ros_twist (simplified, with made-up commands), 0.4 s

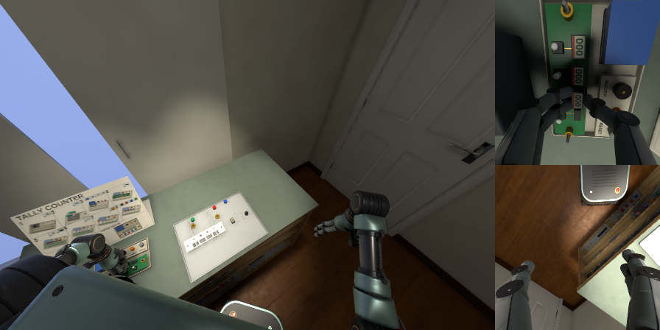R 452 -259 1014, 0 0 -100, 0 100 0, 126, tips 0 -75 146, 12 74 147, -12 74 147. L 186 602 821, -3 -3 -100, 77 63 -4, 12, tips 0 15 145, 12 -15 146, -12 -14 147. Base. Head 14 46. Camera 130 19 1664, 68 16 -72, 23 -97 0

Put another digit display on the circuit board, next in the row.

right_twist: {linear: {x: 0.000, y: 0.001, z: 0.000}, angular: {x: 0.00, y: 0.00, z: 0.00}}
right_gripper: {position: 0.126}
right_thumb: {thumb_x: 0.000, thumb_y: 0.000, thumb_z: 0.000}
right_index: {index_x: 0.000, index_y: 0.000, index_z: 0.000}
right_middle: {middle_x: 0.000, middle_y: 0.000, middle_z: 0.000}
left_twist: {linear: {x: 0.003, y: 0.004, z: 0.008}, angular: {x: 0.00, y: 0.00, z: 0.00}}
left_gripper: {position: 0.021}
left_thumb: {thumb_x: 0.000, thumb_y: 0.031, thumb_z: 0.009}
left_index: {index_x: 0.000, index_y: -0.029, index_z: 0.008}
left_middle: {middle_x: 0.000, middle_y: -0.031, middle_z: 0.009}
cmd_vel: {linear: {x: 0.000, y: 0.000}, angular: {z: 0.000}}
head: {pan: 0.00, tilt: 0.00}
